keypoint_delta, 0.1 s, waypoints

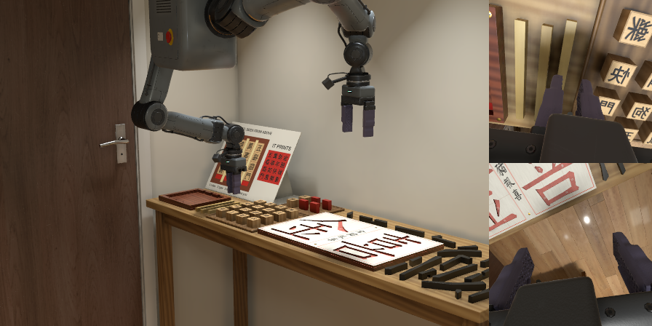R 306 310 2053, 0 100 0, 41 0 -91, 94. L -49 618 2675, 0 100 -1, 63 -1 -78, 20. Base. Camera 692, 0 19 98, 100 2 0

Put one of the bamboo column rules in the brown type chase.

R500500500 L499519536501501502501500503 B500500500
